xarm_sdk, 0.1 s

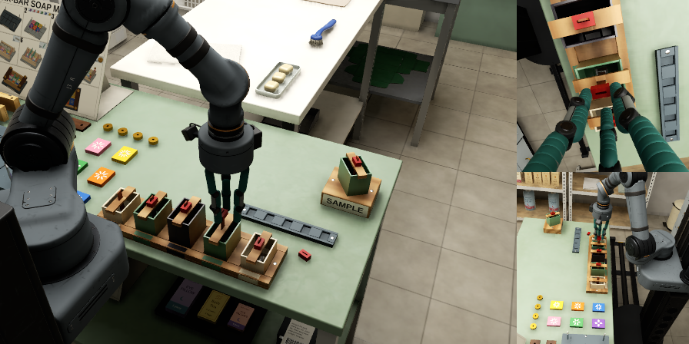R 343 -173 122, 0 0 -100, 86 52 0, 28. Base. Camera -326 -527 847, 71 31 -63, 42 -91 3
arm.set_servo_cartesian([343.3, -173.5, 122.3, -179.9, -0.1, 121.2])
arm.set_gripper_position(187)
base.move(0.0, 0.0, 0.0)

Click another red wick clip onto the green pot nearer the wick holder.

arm.set_servo_cartesian([343.3, -173.5, 116.3, -179.9, -0.1, 121.7])
arm.set_gripper_position(0)
